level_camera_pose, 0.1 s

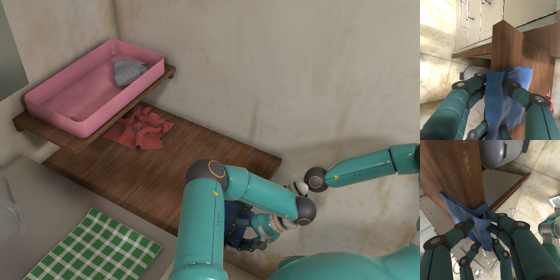R 142 1036 760, -73 68 -10, 65 65 -39, 20, tips 0 -36 145, 12 2 146, -12 1 147. L 91 1031 682, -67 74 10, -66 -65 39, 11, tips 0 28 146, 12 0 146, -12 -1 146. Base. Camera 1848, 1 68 73, 100 -2 0
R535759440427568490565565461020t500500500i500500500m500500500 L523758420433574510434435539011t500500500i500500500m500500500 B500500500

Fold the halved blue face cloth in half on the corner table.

R535759440428568490566564461000t500517497i500491495m500490494 L522758421433574509434436539000t500482495i500511494m500508496
